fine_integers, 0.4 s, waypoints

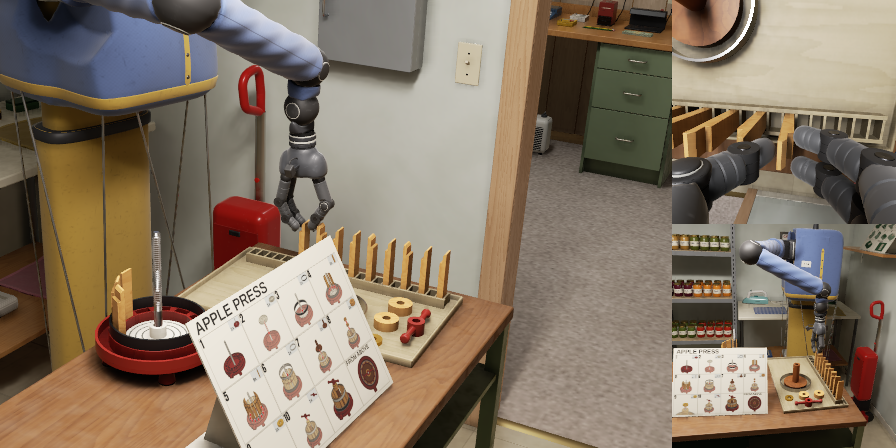R 582 39 132, 6 3 -100, -96 -26 -7, 14, tips 0 -19 176, 15 18 177, -15 18 178. Camera 1909 -1496 948, -58 72 -37, 77 64 5
58173,3862,13197,-24448,18785,-496,1443,0,-1926,17640,1517,1780,17750,-1517,1754,17789

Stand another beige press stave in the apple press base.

58192,3829,13192,-24445,18788,-499,72,0,-1316,17641,1517,1125,17756,-1517,1097,17807
